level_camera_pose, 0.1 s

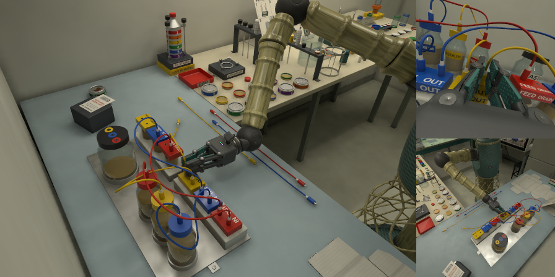R -49 633 662, -82 -1 -57, -57 -1 82, 11. Camera 737, 1 63 78, 100 -1 0
R488658415418499443443499582011

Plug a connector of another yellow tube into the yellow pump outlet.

R488663416418501443443499582000
